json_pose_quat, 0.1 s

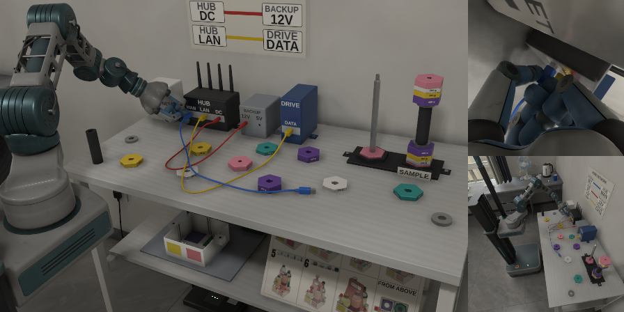R 676 70 851, 45 -64 -62, -7 -72 69, 0, tips 0 -18 159, -21 0 85, 0 -18 114, 11 0 138. Base. Camera -444 -808 1442, 75 48 -47, 50 -86 -7
{"arm": {"position": [0.676, 0.070, 0.851], "rotation": [0.368, 0.900, 0.054, 0.228], "gripper": 0.000, "thumb": [0.000, -0.018, 0.159], "index": [-0.021, 0.000, 0.085], "middle": [0.000, -0.018, 0.114], "ring": [0.011, 0.000, 0.138]}, "base": [0.000, 0.000, 0.000]}

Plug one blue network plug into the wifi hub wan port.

{"arm": {"position": [0.683, 0.068, 0.851], "rotation": [0.368, 0.900, 0.053, 0.230], "thumb": [0.000, 0.012, 0.140], "index": [-0.022, 0.000, 0.095], "middle": [0.000, -0.025, 0.099], "ring": [-0.007, 0.000, 0.153]}}
